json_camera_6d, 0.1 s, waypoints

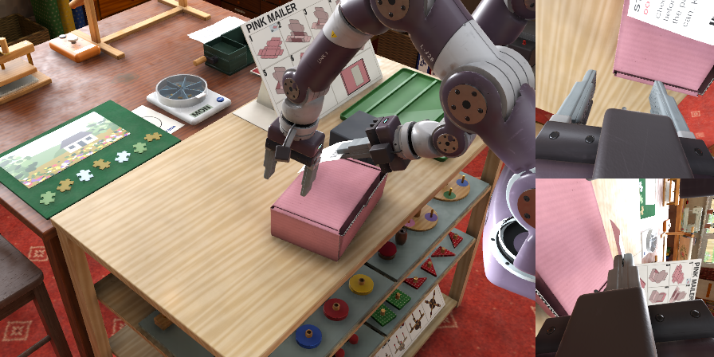R 154 -55 1213, -76 9 64, -41 -83 -37, 0. L 39 1 1187, -11 73 67, 86 41 -30, 70. Base. Camera 1689, 0 -78 -63
{"right": {"position": [0.154, -0.055, 1.213], "rotation": [-0.501, 0.546, -0.672, -0.412, -0.833, -0.369], "gripper": 0.000}, "left": {"position": [0.039, 0.001, 1.187], "rotation": [0.494, -0.548, 0.675, 0.862, 0.410, -0.298], "gripper": 0.070}, "base": [0.000, 0.000, 0.000]}

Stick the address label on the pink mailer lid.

{"right": {"position": [0.148, -0.046, 1.206], "rotation": [-0.493, 0.546, -0.677, -0.412, -0.832, -0.371], "gripper": 0.000}, "left": {"position": [0.039, 0.001, 1.187], "rotation": [0.494, -0.547, 0.676, 0.862, 0.411, -0.297], "gripper": 0.070}, "base": [0.000, -0.001, 0.001]}
